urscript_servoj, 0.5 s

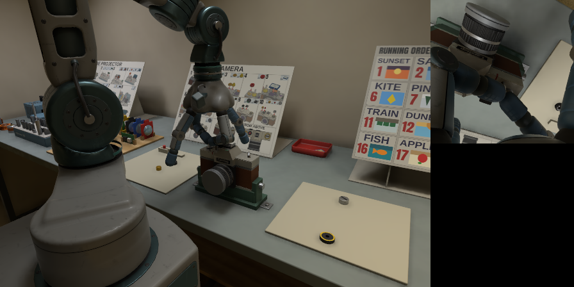R joints -58 79 -9 134 0 55 -93, 381 49 114, 0 0 -100, 32 95 0, 0, tips 0 -9 128, 102 0 153, 0 9 128, -103 0 153. Torso joints 532. Base. Camera -90 -313 350, 75 56 -35, 59 -81 -3
servoj([-1.0142, 1.3857, -0.1607, 2.3340, 0.0032, 0.9656, -1.6216])
rq_move(255)
set_thumb([0.000, -0.009, 0.128])
set_index([0.102, 0.000, 0.153])
set_middle([0.000, 0.009, 0.128])
set_ring([-0.103, 0.000, 0.153])
set_torso([0.532])
set_base([0.000, 0.000, 0.0000])

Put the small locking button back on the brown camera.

servoj([-1.0135, 1.3840, -0.1506, 2.3468, 0.0032, 0.9428, -1.6203])
set_thumb([0.000, -0.007, 0.126])
set_middle([0.000, 0.005, 0.125])
